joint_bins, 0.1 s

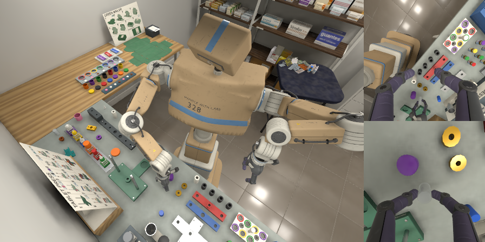R joints 83 5 -118 78 -60 -2 121, 380 -119 51, 0 0 -100, 72 70 0, 21, tips 0 -19 146, 0 19 146. L joints 129 38 -113 136 -70 22 27, 286 246 301, 1 0 -100, 93 36 1, 37, tips 0 27 146, 0 -27 147. Torso joints 617. Base. Camera 676 43 1081, -58 -16 -80, -32 95 4

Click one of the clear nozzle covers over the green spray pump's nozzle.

137 143 132 149 122 127 132 13 128 128 128 128 128 128 128 128 128 128 128 128 128 76 128 128 128 128 128 128 128 128 128 128
